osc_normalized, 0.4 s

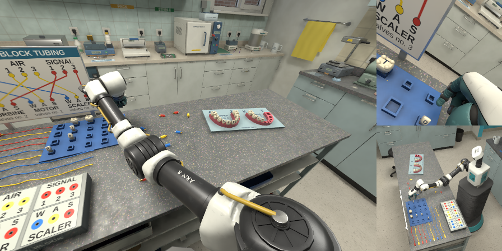R 749 -262 957, 4 8 -100, 92 -39 0, 21, tips 15 21 124, 15 72 125, 7 43 74, -10 40 66, -22 39 59. Base. Head -46 35. Camera 102 -66 1385, 51 -58 -63, -71 -70 7

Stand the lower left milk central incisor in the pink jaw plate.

[0.008, 0.001, -0.009, 0.000, 0.000, 0.000, 0.56, 0.000, 0.000, 0.000, 0.000, 0.000, 0.000, 0.000, 0.000, 0.000, 0.000, 0.000, 0.000, 0.000, 0.000, 0.000, -0.003, 0.000, 0.000, 0.000, 0.000]
